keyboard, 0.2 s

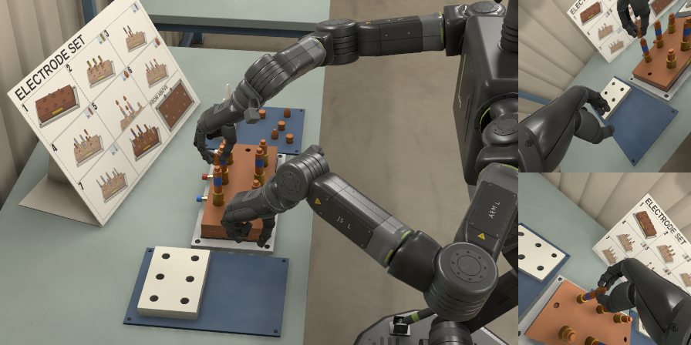R -88 1015 1335, 0 100 0, -99 0 11, 10, tips 16 35 124, 24 60 125, 6 61 125, -10 43 56, -22 42 51. L -14 1013 1081, 0 100 0, 90 0 -43, 26, tips 15 -26 125, 23 -67 125, 6 -68 125, -10 -40 66, -22 -39 59. Base. Camera 1192, 0 62 78, 100 0 0

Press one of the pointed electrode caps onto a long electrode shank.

R> f1 x10 L> x1
